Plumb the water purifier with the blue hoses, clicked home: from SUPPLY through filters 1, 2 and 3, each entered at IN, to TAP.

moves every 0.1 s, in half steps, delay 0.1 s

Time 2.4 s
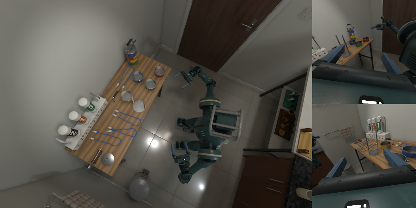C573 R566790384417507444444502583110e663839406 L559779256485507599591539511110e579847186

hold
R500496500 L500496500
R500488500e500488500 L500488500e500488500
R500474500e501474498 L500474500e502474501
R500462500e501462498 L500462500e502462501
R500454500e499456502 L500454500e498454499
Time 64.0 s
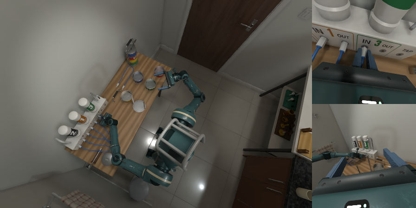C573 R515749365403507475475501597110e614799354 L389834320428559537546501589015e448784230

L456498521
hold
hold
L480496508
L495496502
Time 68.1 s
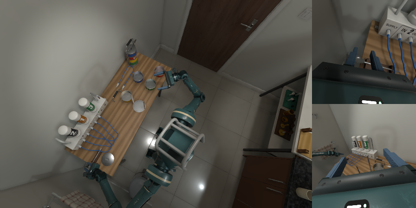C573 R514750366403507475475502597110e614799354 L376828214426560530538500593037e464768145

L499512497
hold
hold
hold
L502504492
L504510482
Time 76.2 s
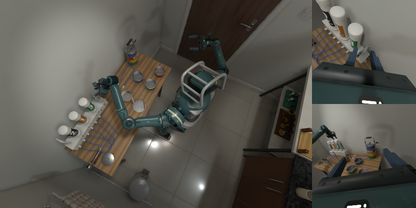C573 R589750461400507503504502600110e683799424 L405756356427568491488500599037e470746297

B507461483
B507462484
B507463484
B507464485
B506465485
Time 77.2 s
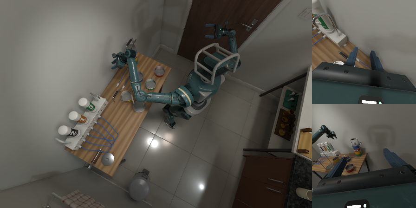C573 R626750493401507515515502599110e715799445 L432756410427568500500500600037e489746343

B505472488
B505474489
B505476490
B504479491
B503480491
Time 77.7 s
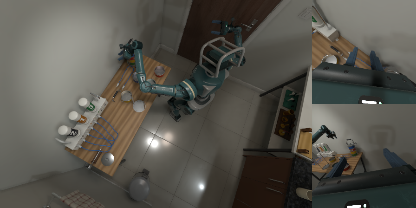C573 R641750504402507519519502598110e727799451 L443756429427568503504500600037e497746359

B503482492
B503484494
B503486494
B502488495
B502490496
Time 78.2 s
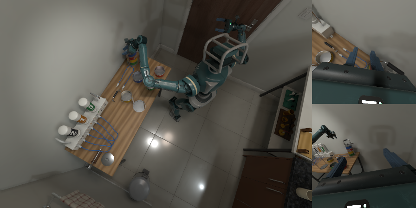C573 R650750510403507522522502598110e734799455 L450756440427568505507500600037e502746369

B502493497
B501495497
B500497498
hold
hold
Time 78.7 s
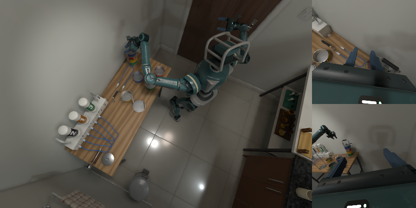C573 R654750512403507523523502597110e737799456 L453756444427568505508500600037e504746372

hold
L494524486499488497500
L490548471500476496500
L483568461500468496500
L483576456501466494500
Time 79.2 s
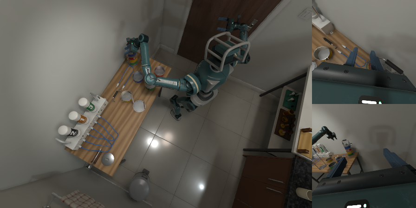C573 R654750512403507523523502597110e736799456 L451763440428569497496500600037e503749371

L483580452501464494500
L483578452501464494500
L482580454501464494500
L484582455503464495500
L485582453503464495500
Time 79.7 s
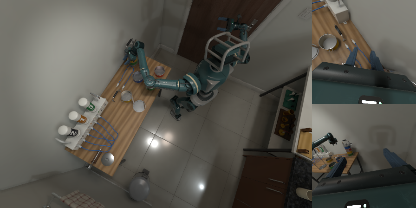C573 R654750512403507523523502597110e736799456 L447785427437574475463500593037e502757370

L483582452503464495500
L484582455503464495500
L484582455504464495500
L486582455504464495500
L484584455504464495500
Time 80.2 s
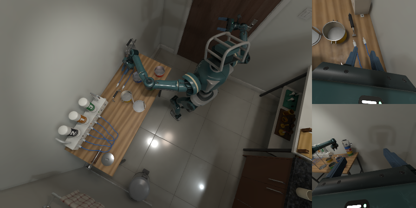C573 R654750512403507523523502597110e736799456 L442807415452577458434500575037e502765371

L485584457504466495500
L485584457504466495500
L488578461506468496500
L490570466505474498500
L491554473503482499500
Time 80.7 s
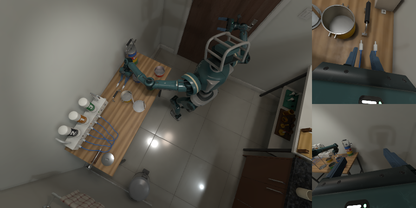C573 R654750512403507523523502597110e736799456 L438830403471581450414500550037e504774376

L494538484503490499500
L496518494
L498504499500500500500
hold
hold
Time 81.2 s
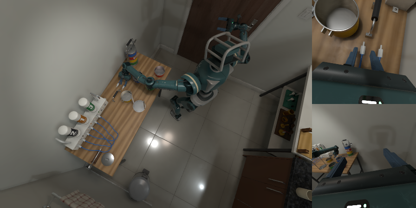C573 R654750512403507523523502597110e736799456 L437837400475582449410500544037e504776378

L498510495500496500500
L498522490503494499500
L500526491503494499500
L501522494
L501520498
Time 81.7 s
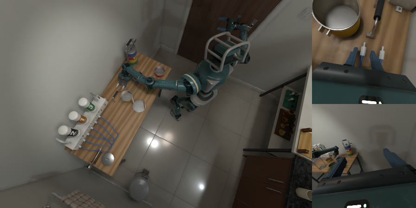C573 R654750512403507523523502597110e736799456 L437841398477583449409500541037e505778379

L500516500
L499510502
hold
hold
hold
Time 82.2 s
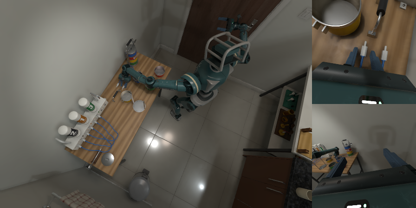C573 R654750512403507523523502597110e736799456 L437844399477583449409500541037e506779380

L501500498500500500463
hold
hold
hold
hold
hold
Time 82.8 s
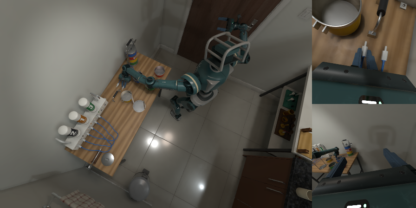C573 R654750512403507523523502597110e736799456 L437844398477583449409500541014e506779380

hold
hold
L497484505
L493458510500504500500
L490434520497508501500
L489416528494510504500
